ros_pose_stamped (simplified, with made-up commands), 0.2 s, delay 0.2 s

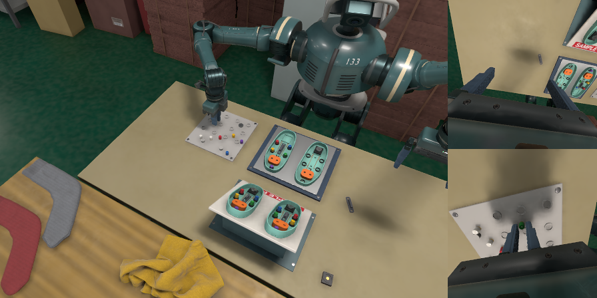R 376 -329 27, -1 0 -100, -100 -3 1, 16. L 471 342 271, -1 -1 -100, 0 -100 1, 110. Base. Camera 1094 148 897, -54 -33 -77, -52 86 -1
right_pose: {position: {x: 0.3760, y: -0.3287, z: 0.0273}, orientation: {x: 0.719, y: -0.695, z: -0.004, w: 0.004}}
right_gripper: {position: 0.0160}
left_pose: {position: {x: 0.4713, y: 0.3420, z: 0.2710}, orientation: {x: 1.000, y: 0.000, z: -0.003, w: 0.003}}
left_gripper: {position: 0.1100}
base: {forward: 0.0000, left: 0.0000, turn_left: 0.000}

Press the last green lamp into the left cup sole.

right_pose: {position: {x: 0.3759, y: -0.3287, z: 0.0314}, orientation: {x: 0.719, y: -0.695, z: -0.004, w: 0.004}}
right_gripper: {position: 0.0004}
left_pose: {position: {x: 0.4713, y: 0.3421, z: 0.2708}, orientation: {x: 1.000, y: 0.000, z: -0.003, w: 0.003}}
base: {forward: 0.0001, left: 0.0001, turn_left: 0.000}
